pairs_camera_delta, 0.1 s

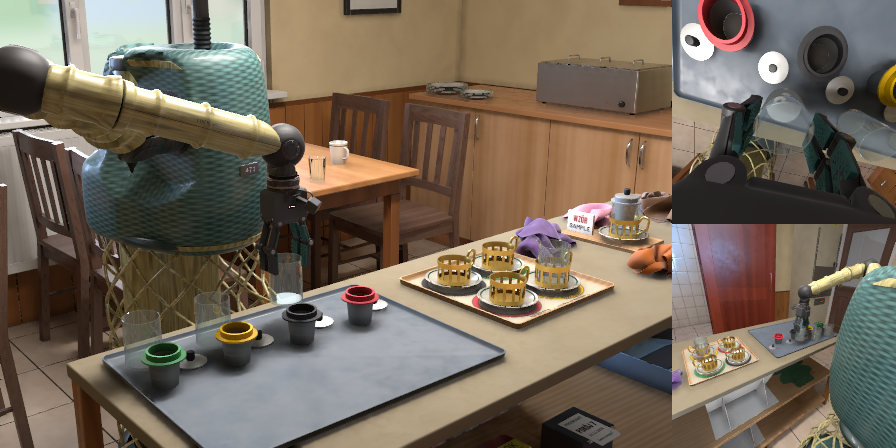R -101 73 1632, 1 96 29, -78 18 -60, 65. Base. Camera 669, -1 -96 -29

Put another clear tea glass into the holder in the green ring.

position x=+49 y=-34 z=+22 rotation rx=+0.0 ry=-0.1 rz=+0.1 grip=-4 | base forward=+0 left=+0 turn_left=+0.0
